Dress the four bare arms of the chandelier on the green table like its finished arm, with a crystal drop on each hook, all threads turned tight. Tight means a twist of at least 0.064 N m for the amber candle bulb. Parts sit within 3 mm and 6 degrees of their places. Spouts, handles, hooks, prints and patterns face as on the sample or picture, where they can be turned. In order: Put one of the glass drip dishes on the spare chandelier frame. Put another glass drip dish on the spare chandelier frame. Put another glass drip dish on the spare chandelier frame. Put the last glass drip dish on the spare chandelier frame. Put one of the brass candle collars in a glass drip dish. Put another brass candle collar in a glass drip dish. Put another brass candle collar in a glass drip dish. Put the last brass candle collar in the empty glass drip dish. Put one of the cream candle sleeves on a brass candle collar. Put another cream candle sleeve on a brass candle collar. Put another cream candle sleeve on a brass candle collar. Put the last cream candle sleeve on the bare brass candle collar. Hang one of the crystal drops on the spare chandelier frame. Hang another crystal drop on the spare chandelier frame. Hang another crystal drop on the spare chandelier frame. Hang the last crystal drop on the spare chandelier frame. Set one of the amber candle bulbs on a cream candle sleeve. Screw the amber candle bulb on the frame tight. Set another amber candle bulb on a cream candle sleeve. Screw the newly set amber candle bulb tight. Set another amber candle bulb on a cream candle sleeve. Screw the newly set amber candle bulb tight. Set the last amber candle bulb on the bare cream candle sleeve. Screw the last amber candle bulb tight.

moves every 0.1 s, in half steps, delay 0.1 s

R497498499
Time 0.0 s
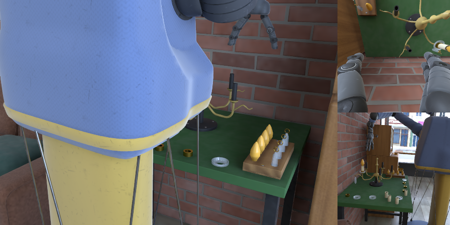C518 R591538608500600500416500554152t500408677i515590678m485590678e643420517

R497494499
R497482499e503490501
R497468499e503474501
R496454500e503462501
R495446498e502458499
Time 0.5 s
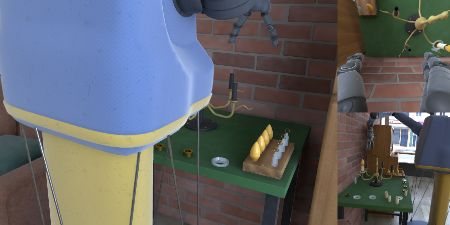C518 R592535608500600500416500554152t500408677i515590678m485590678e643417517

R497442499e501456497
R497452499e502460499
R497460499e503464501
R497460499e504464503
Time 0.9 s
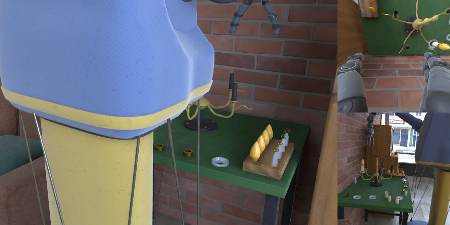C518 R591524608500600500416500554152t500408677i515590678m485590678e642407517

R497454499e503462501
R495452498e503462501
R495454498e503462501
R497456499e503462501
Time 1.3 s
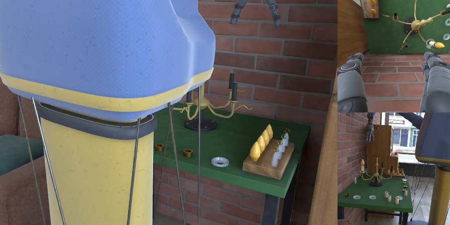C518 R591515608500600500416500554152t500408677i515590678m485590678e643398517

R497458499e503464501
R497464499e504468503
R497476499e505476504
hold
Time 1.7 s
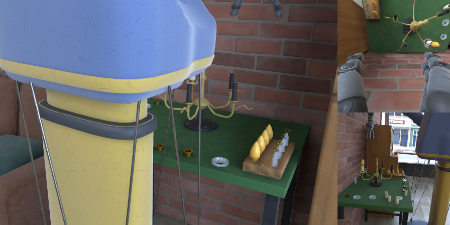C518 R591507608500600500416500554152t500408677i515590678m485590678e643390517

hold
hold
hold
R495496498
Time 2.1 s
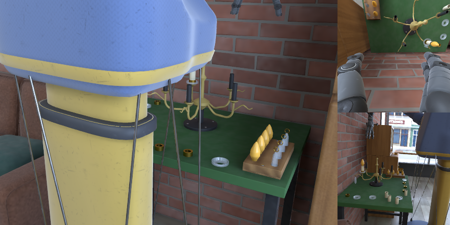C518 R592506608500600500416500554152t500408677i515590678m485590678e643388517

B498502500
B492508500
B483517500
B474526500
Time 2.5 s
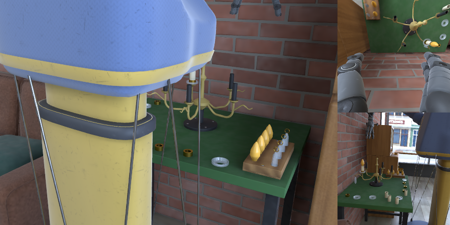C518 R590506608500600500416500554152t500408677i515590678m485590678e641388517

B465535500
B459541499
B456544499
B456544500
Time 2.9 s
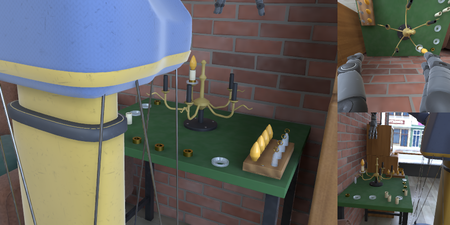C518 R570506603500600500416500554152t500408677i515590678m485590678e622387513

B458541500
B463536500
B471529500
B480520500
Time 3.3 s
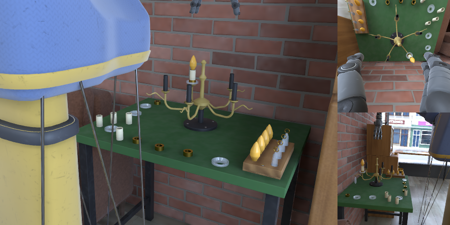C518 R546506598500600500416500554152t500408677i515590678m485590678e598388507

B490510500
hold
hold
hold
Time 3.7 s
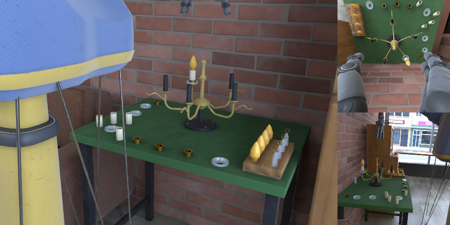C518 R539506597500600500416500554152t500408677i515590678m485590678e591388505

hold
hold
hold
hold
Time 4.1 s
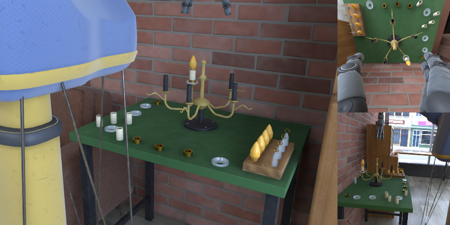C518 R540506596500600500416500554152t500408677i515590678m485590678e591388505

hold
hold
hold
R494488501t500506500i500494500m500494500
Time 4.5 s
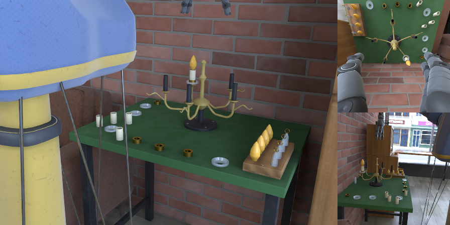C518 R540506597500600500416500554152t500408677i515590678m485590678e591388505

R490482503t500512500i500488500m500488500
R480496514t500511500i500489500m500489500
R470520524t500510499i500490499m500490499
R459546537t500507499i500490499m500490499
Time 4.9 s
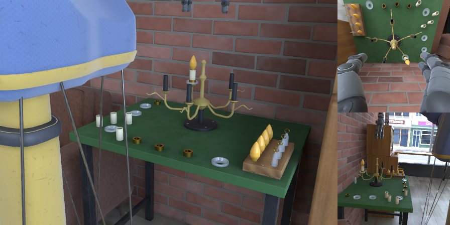C518 R538504598500600500416500554138t500419677i515579679m485579679e590387507

R453562547t500506500i500489500m500489500e480534571
R446574551t500506500i500488500m500488500e475540578
R443576550t500507500i500488500m500488500e474548579
R445578549t500508500i500488500m500488500e473554578
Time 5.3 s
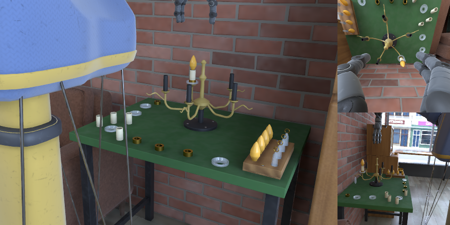C518 R529517607500600499416500554117t500427677i515567678m485567678e585393522

R445578549t500508500i500490500m500490500e472556576
R447578548t500508500i500495500m500495500e469558575
R445580549t500509500i500497500m500497500e465560573
R445580549t500509500i500498500m500498500e463560569
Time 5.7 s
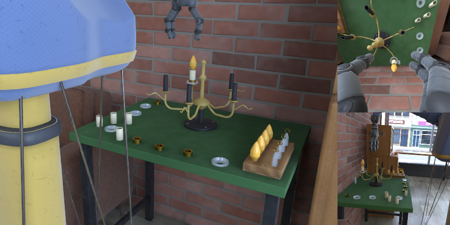C518 R518534618500600499416501554095t500437677i515554678m485554678e578404538

R445578549t500503500i500493500m500493500
R446578551i500499500m500499500
R445580549t500501500i500498500m500498500
R447580548t500503500i500502500m500502500e449568564
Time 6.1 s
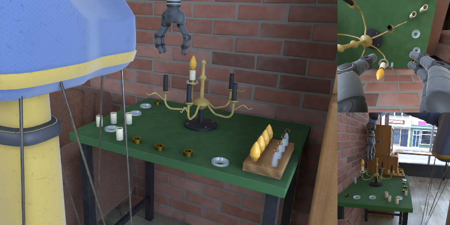C518 R507552629500600499416500554085t500443677i515550678m485550678e568417553

R447580548e447562557
R448580550
R446580551
R448580550i500501500m500501500
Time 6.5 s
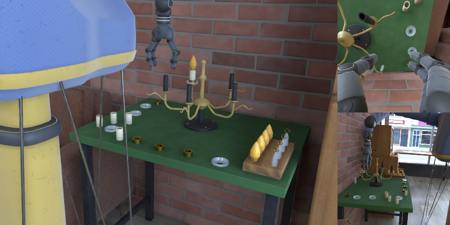C518 R497569640500600499416500554084t500446677i515552678m485552678e557430566

R448580550e437574547
R450582549e427568546
R449580547e427572541
R452576545e430576535
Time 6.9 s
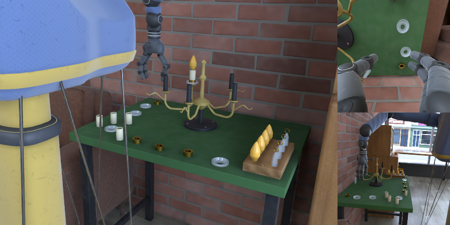C518 R486587651500600499416500554084t500446677i515552678m485552678e543445576

R456570543e444586527
R466562533e460590518
R475552521
R488534511
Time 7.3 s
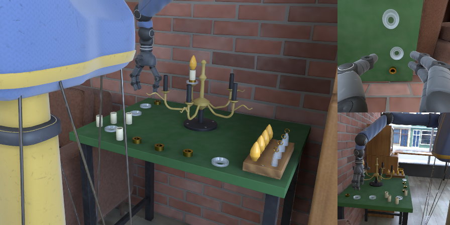C518 R477603659500600499416500554084t500446677i515552678m485552678e531461582

R495522503
hold
R499500498
R499498498
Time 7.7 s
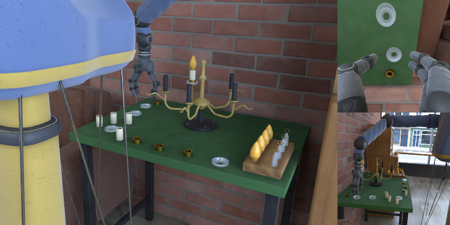C518 R475608661500600500416500554084t500446677i515552678m485552678e528467583

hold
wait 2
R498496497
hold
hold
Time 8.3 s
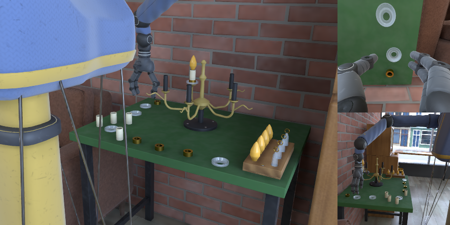C518 R475608661500600500416500554084t500446677i515552678m485552678e528467583

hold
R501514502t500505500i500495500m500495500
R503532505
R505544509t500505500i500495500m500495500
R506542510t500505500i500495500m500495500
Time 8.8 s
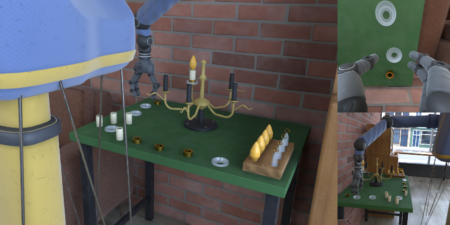C518 R476612662500600500416500554078t500449677i515549678m485549678e527469583

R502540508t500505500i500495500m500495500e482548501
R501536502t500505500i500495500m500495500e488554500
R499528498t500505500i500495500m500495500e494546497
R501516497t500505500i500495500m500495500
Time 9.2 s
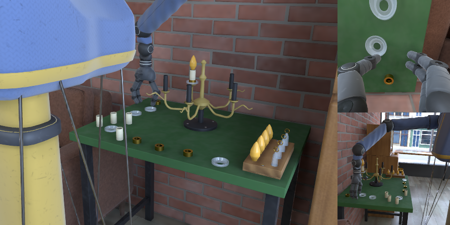C518 R477621663500600500416500554067t500455677i515544678m485544678e525478583

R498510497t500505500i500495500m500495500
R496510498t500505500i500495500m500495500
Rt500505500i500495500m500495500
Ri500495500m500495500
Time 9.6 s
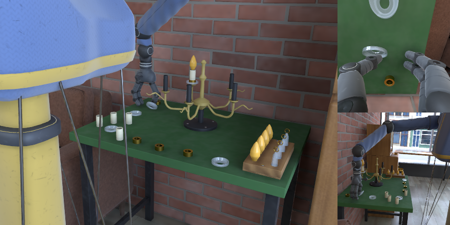C518 R478622663501600500416501554058t500458676i515538678m485538678e524480583

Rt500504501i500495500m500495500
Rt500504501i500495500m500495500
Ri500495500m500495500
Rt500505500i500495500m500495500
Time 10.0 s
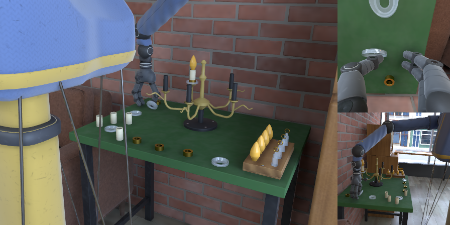C518 R478622664502600500416502554049t500461676i515533678m485533678e523480583

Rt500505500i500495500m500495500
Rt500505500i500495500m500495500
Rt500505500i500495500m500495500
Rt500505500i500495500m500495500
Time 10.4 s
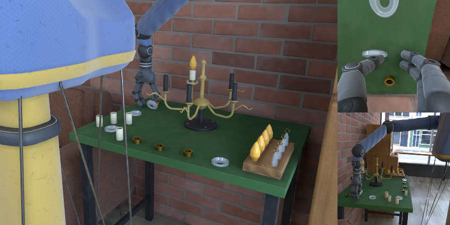C518 R478622664502600500416502554041t500464677i515527678m485527678e523480583

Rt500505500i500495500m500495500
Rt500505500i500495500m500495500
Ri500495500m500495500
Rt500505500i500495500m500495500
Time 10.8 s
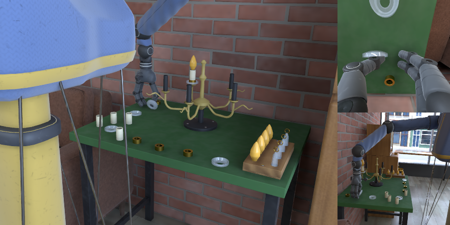C518 R478622664502600500416502553033t500466677i515521678m485521678e524480583

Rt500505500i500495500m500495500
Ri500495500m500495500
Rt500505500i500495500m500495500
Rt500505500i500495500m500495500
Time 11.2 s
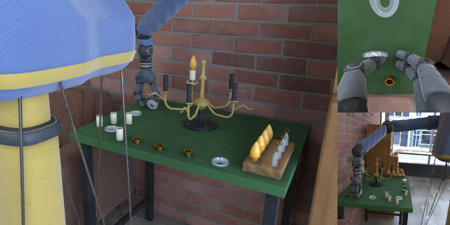C518 R478622664502600500416502553026t500467677i515515678m485515678e524480583

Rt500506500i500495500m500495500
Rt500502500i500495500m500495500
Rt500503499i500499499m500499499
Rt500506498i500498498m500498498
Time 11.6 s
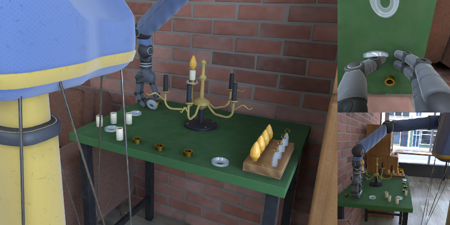C518 R478622664502600500416502554020t500467677i515510678m485510678e524480583

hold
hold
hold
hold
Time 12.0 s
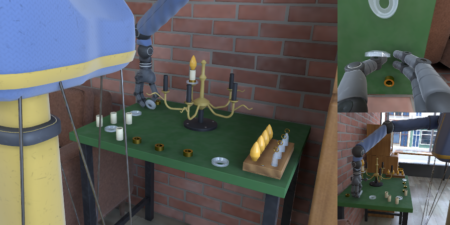C518 R477622663501600500416501554014t500472675i515508676m485508676e524481583

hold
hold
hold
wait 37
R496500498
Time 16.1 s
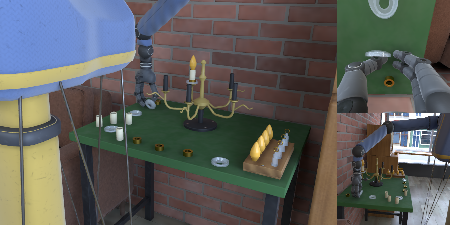C518 R477622663501600500416501554013t500472675i515508676m485508676e524481583

R496498498t500499501i500506501m500506501
R496494498t500494501i500518502m500518502
R497492499t500490502i500525502m500525502
R499490498t500491501i500523501m500523501
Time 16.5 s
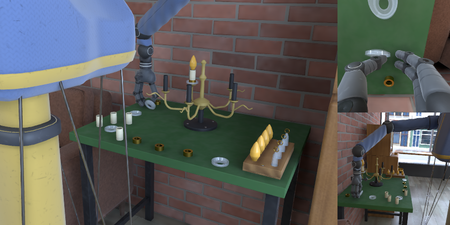C518 R477622663500600500416500554026t500469676i515518678m485518678e525480582

R499490498500500500500t500492501
R499490498
R497488499
R498484497t500499500
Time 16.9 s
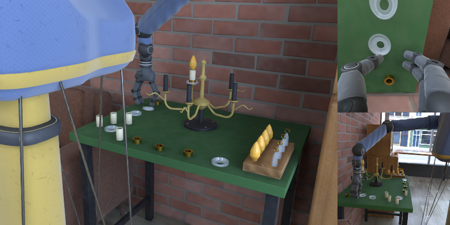C518 R477620663500600500416500554053t500460677i515536678m485536678e525479582

R500478496t500501500
R503470489t500502500
R505466481
R509470467
